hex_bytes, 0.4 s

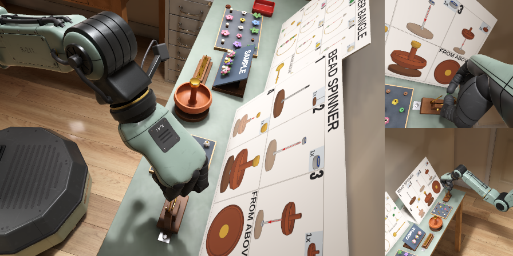R 8 479 244, -1 100 1, 76 2 -65, 0, tips 22 44 129, 25 67 131, 8 53 81, -14 50 72. Camera 598, 6 80 60, 100 -8 0

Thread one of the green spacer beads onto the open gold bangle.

853800832800800800FFF800800800800800800800800800800800800
